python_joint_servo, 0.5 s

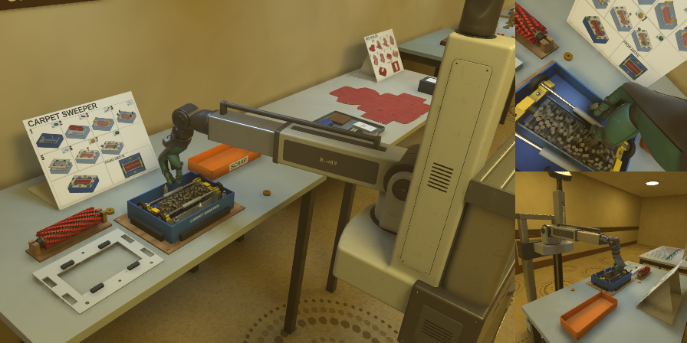R joints -10 88 195 -2 -71 10, 750 132 101, -35 0 -94, 94 1 -35, 16, tips 15 32 122, 23 63 123, 6 63 122, -9 32 78, -18 32 70. Torso joints 709. Base. Camera -285 1101 912, 52 -71 -48, -78 -62 8
arm.servo_j([-0.170, 1.532, 0.195, -0.043, -1.242, 0.166])
arm.gripper.move(0.016)
arm.move_thumb(0.015, 0.032, 0.122)
arm.move_index(0.023, 0.063, 0.123)
arm.move_middle(0.006, 0.063, 0.122)
arm.move_ring(-0.009, 0.032, 0.078)
arm.move_little(-0.018, 0.032, 0.070)
torso.move(0.709)
base.move(0.000, 0.000, 0.000)

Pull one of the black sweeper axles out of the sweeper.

arm.servo_j([-0.171, 1.510, 0.197, -0.047, -1.228, 0.176])
arm.move_ring(-0.009, 0.031, 0.078)
arm.move_little(-0.018, 0.033, 0.070)
